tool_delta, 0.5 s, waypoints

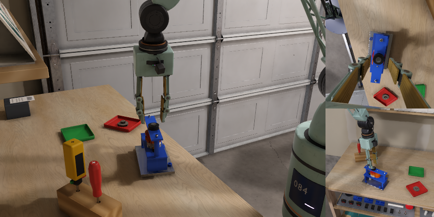R -37 424 1001, -3 99 13, -98 0 -18, 58. Camera 1482, 0 37 93, 100 0 0

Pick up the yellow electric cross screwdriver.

R584611433493535552510
